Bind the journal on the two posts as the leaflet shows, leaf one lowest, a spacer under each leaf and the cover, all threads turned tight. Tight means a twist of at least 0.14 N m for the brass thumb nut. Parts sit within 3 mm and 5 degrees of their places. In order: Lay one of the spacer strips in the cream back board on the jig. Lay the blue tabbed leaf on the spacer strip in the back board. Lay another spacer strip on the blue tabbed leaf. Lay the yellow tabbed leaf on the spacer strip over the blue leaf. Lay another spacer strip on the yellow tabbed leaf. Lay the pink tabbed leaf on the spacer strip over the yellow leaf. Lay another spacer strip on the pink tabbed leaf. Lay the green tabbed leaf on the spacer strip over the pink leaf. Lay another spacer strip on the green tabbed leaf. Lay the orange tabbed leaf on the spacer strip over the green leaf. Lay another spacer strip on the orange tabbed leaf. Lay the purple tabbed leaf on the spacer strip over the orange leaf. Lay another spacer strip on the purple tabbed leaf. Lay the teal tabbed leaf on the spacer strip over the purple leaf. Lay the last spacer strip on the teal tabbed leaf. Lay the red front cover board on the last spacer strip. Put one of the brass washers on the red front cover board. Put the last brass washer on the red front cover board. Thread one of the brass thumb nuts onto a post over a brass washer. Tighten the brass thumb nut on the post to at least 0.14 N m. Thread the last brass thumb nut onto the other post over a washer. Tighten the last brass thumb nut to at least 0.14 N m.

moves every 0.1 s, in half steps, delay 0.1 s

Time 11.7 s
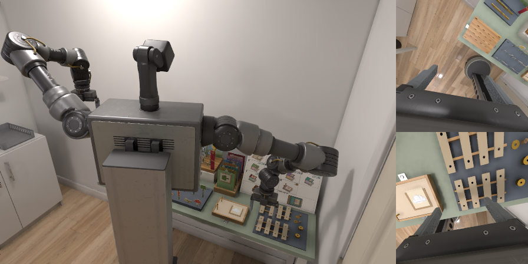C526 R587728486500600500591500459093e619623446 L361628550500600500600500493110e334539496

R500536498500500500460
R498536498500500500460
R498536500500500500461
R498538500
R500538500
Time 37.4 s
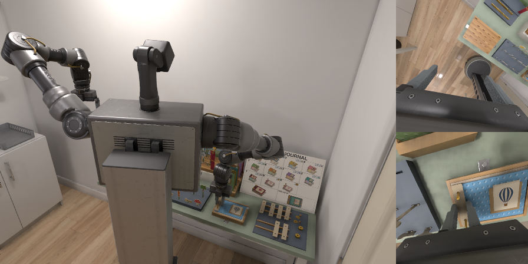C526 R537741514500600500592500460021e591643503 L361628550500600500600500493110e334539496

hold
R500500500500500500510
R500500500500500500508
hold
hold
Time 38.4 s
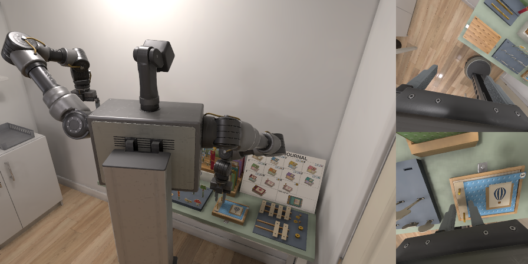C526 R537735514500600500594500466029e592639504 L361628550500600500600500493110e334539496

R511428528498448500500e509442524
R515444536498442500500e503434530
R517452541500440500500e503436526
R517454541500440500500
R515454540500440500500
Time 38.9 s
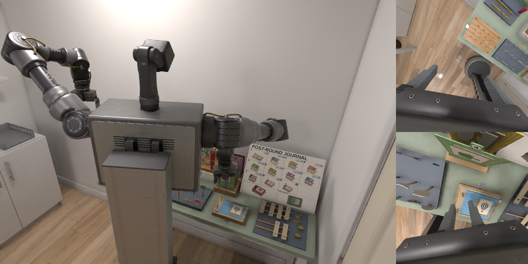C526 R540717522500600500599500511029e595624510 L361628550500600500600500493110e334539496

R515452540500442500500e501444516
R517454541500442498500e499440518
R519460547500440498486e500454512
R520470557498440500500e500468508
R524480567498442500500e496474510
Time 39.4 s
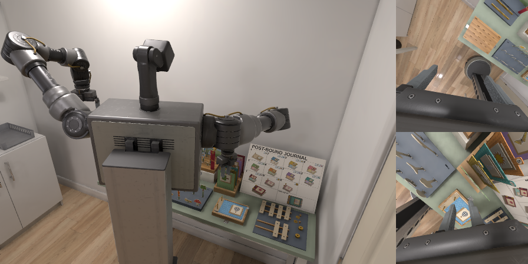C526 R544704534500600500576500565029e595611514 L361628550500600500600500493110e334539496

R530490579500442500500e487480516
R528498575500448500500
R522502559500462500500
R513502536502476500500
R505500516
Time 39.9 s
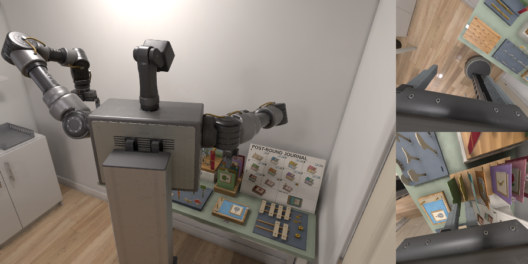C526 R551703552500600499542501591015e592606517 L361628550500600500600500493110e334539496

hold
hold
hold
hold
R498514500
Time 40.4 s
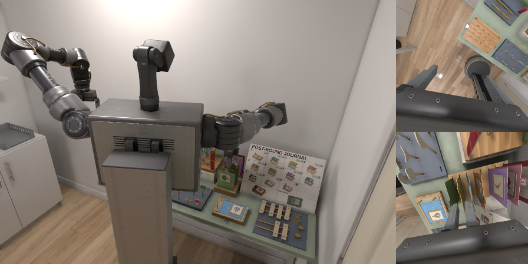C526 R551703553500600500540500592015e592606518 L361628550500600500600500493110e334539496

R498528500
R500542498
R500546498
R500542498
R500532498
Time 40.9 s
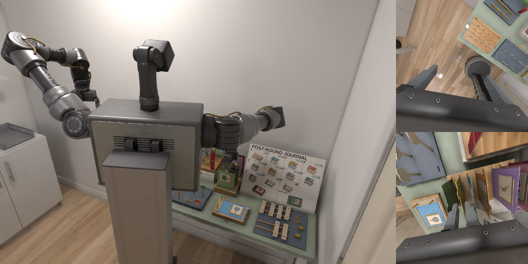C526 R551712552500600500540500592015e591611518 L361628550500600500600500493110e334539496

R500518498
hold
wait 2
R500500500500500500485
hold
hold
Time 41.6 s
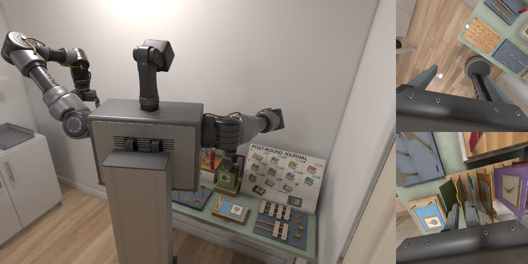C526 R551715552500600500540500592015e590614518 L361628550500600500600500493110e334539496

hold
hold
hold
R500486500
R500464500
R500432498
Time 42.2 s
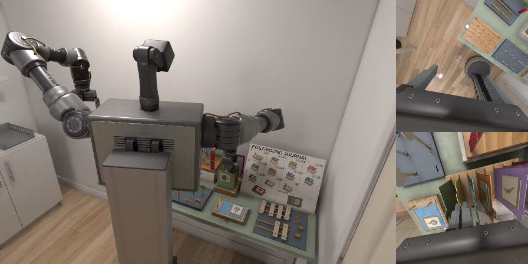C526 R551714552500600500540500592003e590613518 L361628550500600500600500493110e334539496

R498398498
R498372498e514414496
R498362500e504386498
R500364498496502502500e502378492
R502370498494508504500e501382484
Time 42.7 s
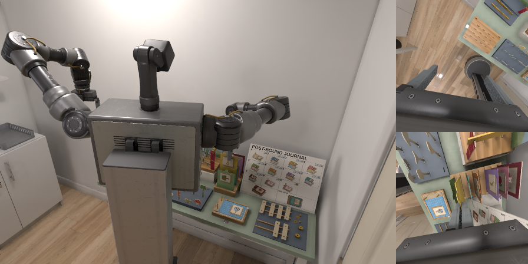C526 R550688552500600501540499592003e594595517 L361628550500600500600500493110e334539496

R508406492488518512500e511424474
R516456489479534521500e523476471
R523494483473544529500
R527510483473548531500
R527514479473548531500
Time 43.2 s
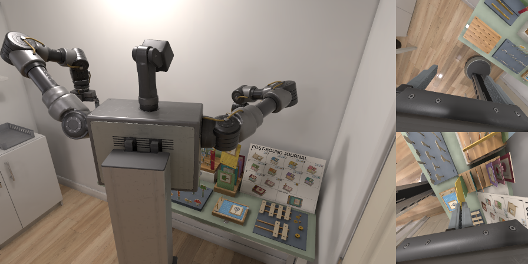C526 R553669550485598489558517580003e598581510 L361628549500600500600500493110e334539496

R525514473473548531500
R521518467475548533500
R521524463477546533500
R523536455479546535500
R524546447483546537500
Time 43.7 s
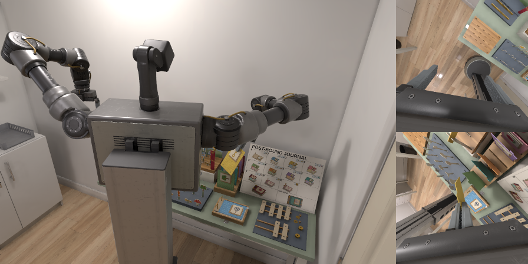C526 R559673542451585481574552542003e608592498 L361628550500600500600500493110e334539496

R524560439487546542500
R518572431493544544500
R512582426499544544500
R506586426503542542500
R504584426503540540500
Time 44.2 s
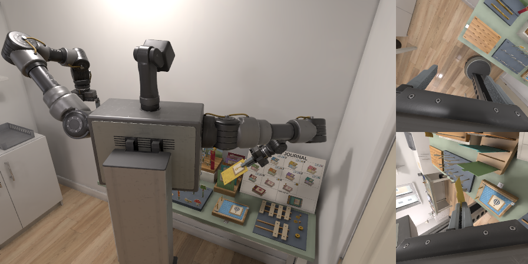C526 R564690527419559498559580507003e619608474 L361628550500600500600500493110e334539496

R500576434503536536500
R498572440503532532500
R492572446503530530500
R488574448503528528500
R486574450503526526500
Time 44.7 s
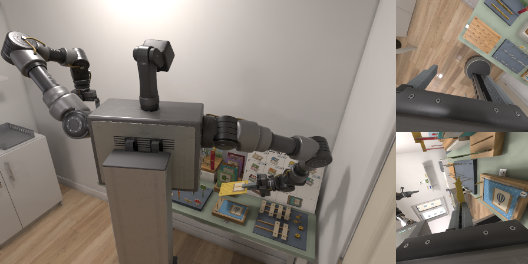C526 R565710510409532525531595495003e618624460 L361628550500600500600500493110e334539496

R487564462503520518500
R491550476504514512500
R492530490
R494516496
hold
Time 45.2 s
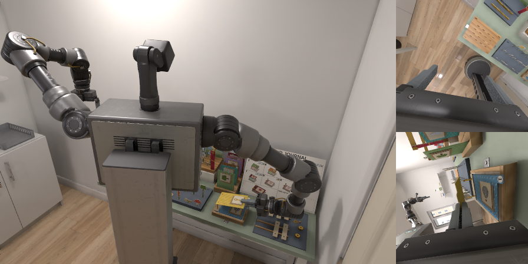C526 R563724502410518539516598493003e610645451 L361628549500600500600500493110e334539496

hold
hold
R500500500
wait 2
R500504498500502502500
R500506496
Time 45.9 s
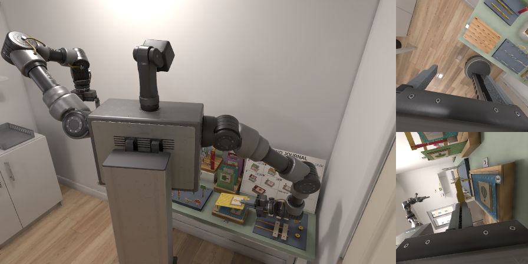C526 R562725502410518539516598493003e610645451 L361628550500600500600500493110e334539496

R498508496
R498506500
R498506500
R500508500
R500510500
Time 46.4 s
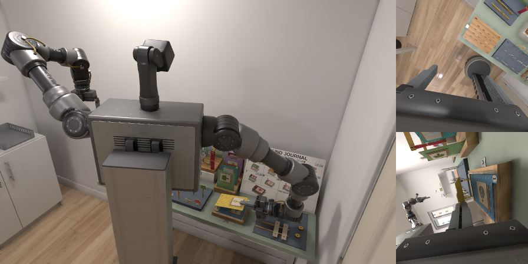C526 R562726501410517540515599493003e608647451 L361628550500600500600500493110e334539496

R500508500
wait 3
R500500500
hold
hold
R498504500498500496500
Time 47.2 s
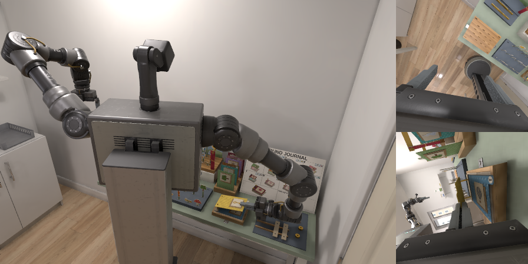C526 R562728501410517540515599493003e607649451 L361628550500600500600500493110e334539496

R498508500496500492500
R498510502496500488500
R498510502494500488500
R498508500494500490500
R498506500496500494500
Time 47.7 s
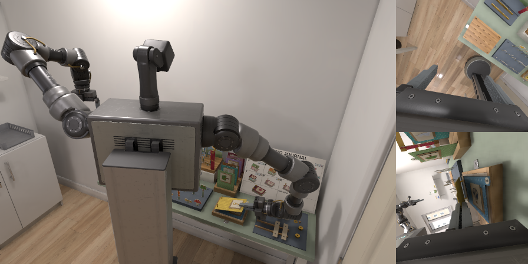C526 R562730502412525540523597490003e609646453 L361628550500600500600500493110e334539496

hold
R502500500500500498500
hold
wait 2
R500500500500500500540
R500500500500500500540
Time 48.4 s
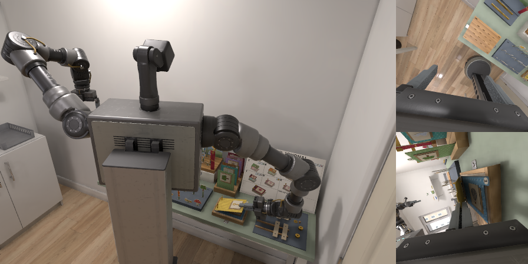C526 R562731502412528539526596489003e610644454 L361628550500600500600500493110e334539496

R500500500500500500540
R500500500500500500540
R500500500500500500529
hold
hold
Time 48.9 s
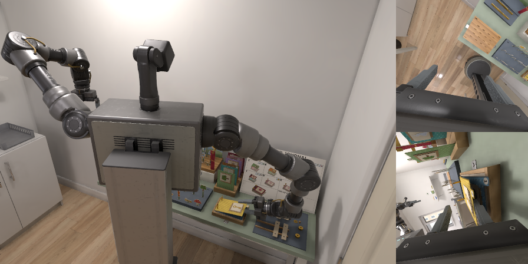C526 R562731502412528539526596489052e610644454 L361628550500600500600500493110e334539496

hold
R508500496
R522498489
R535498483
R543498481500500498500
R545502477494500490478
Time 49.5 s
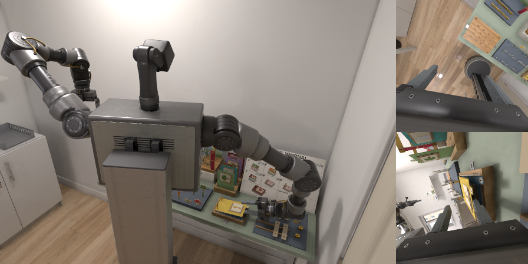C526 R567730499412528539526596489052e611644452 L361628550500600500600500493110e334539496

R545502477489500474500
R547502475483500459500
R551502472478500451500
R551504468476500449500
R553504466476500447500
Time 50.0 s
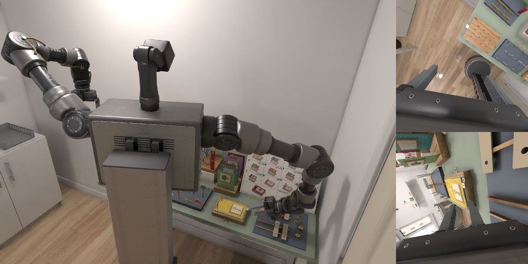C526 R579731493426558534553582477030e618628453 L361628550500600500600500493110e334539496

R553506466476498447500
R555510468476498449500
R555512470476498449500
R555514470476500447500
R555512470476500447500
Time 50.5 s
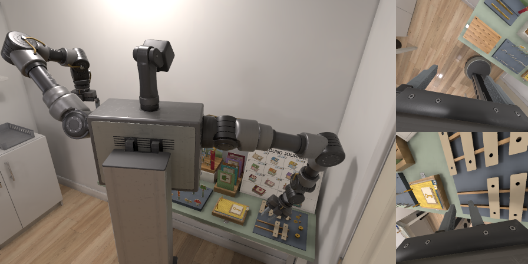C526 R593733484461590518583543464030e622612449 L361628550500600500600500493110e334539496

R555512470476500449500
R549508474479500455500
R537506481485500466500
R522504489491500480500
R510504496
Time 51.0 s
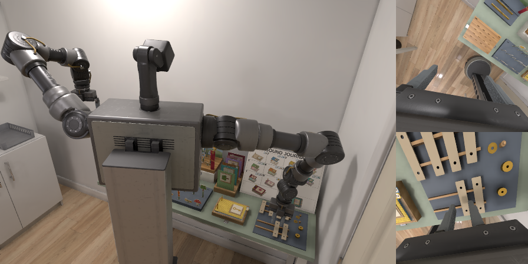C526 R605736478498600501592502460030e622611450 L361628550500600500600500493110e334539496

hold
hold
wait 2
R498516500
R498532500
R498538500e495524522
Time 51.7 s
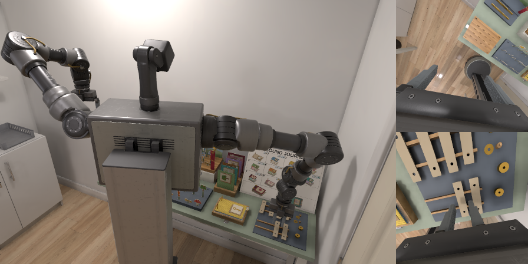C526 R606737478499600500592501460030e622612451 L361628550500600500600500493110e334539496

R498534502
R500522504
R498512498
R500506498500500498500
hold
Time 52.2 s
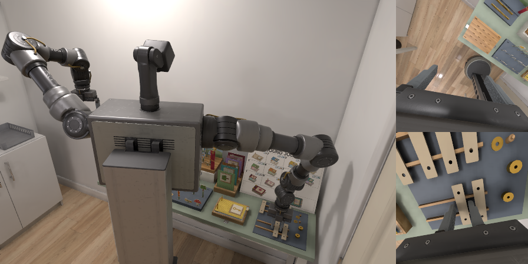C526 R605744478499600500592501460030e621617456 L361628550500600500600500493110e334539496

hold
hold
R500498502500500500486
hold
hold
hold
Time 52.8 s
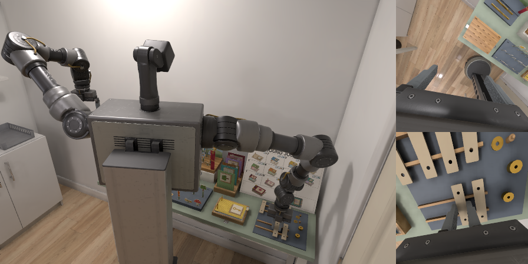C526 R606745478500600500592500460021e620618456 L361628550500600500600500493110e334539496

hold
R500498498500500500493
R498482500500500500504
R496456500
R476438511
R441434530
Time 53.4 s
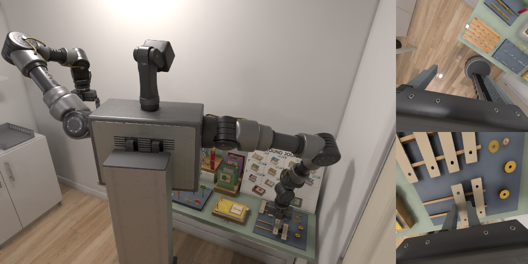C526 R605740478500600500592500460021e621615454 L361628550500600500600500493110e334539496

R408448549
R390474563
R378496570
R374504570e467564607
R376504568e454562619
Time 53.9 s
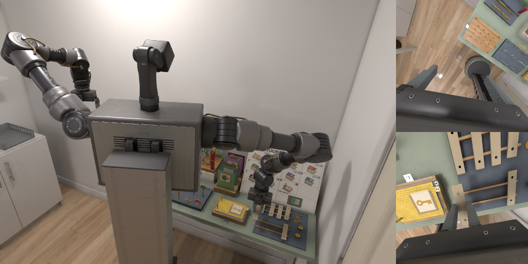C526 R579730492500600500592500460021e620618462 L361628550500600500600500493110e334539496

R376502568e442560622
R378502566e430558622
R384500562e422550614
R402500551e429536594
R435500536
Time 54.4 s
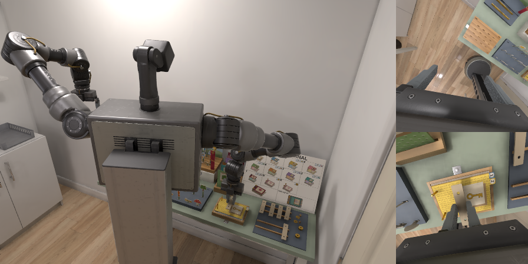C526 R548731509500600500592500460021e604633493 L361628550500600500600500493110e334539496

R463502521
R484502509
R494500502
hold
hold
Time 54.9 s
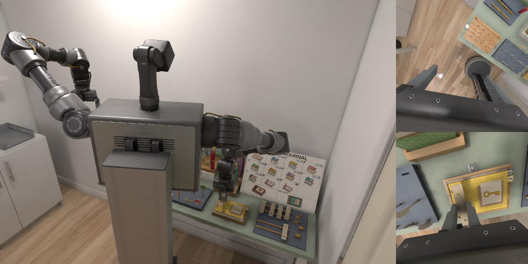C526 R541731512500600500592500460021e596636502 L361628549500600500600500493110e334539496

hold
hold
hold
hold
R494500502
R486502508
